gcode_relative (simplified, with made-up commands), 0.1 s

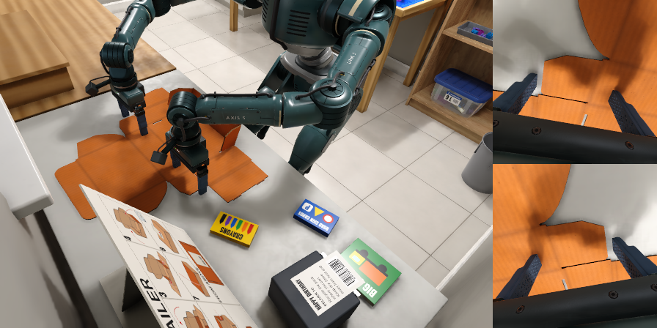R 563 -140 14, 1 3 -100, -2 -100 -3, 102. L 564 137 14, 0 -3 -100, -1 -100 3, 102. Base. Camera 861 638 653, -49 -49 -72, -74 67 5

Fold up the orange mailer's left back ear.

T1 G91 G1 X0.0 Y0.0 Z0.0 A0.0 B0.0 C0.0 S78.8
T2 G91 G1 X0.0 Y0.0 Z0.0 A0.0 B0.0 C0.0 S78.3
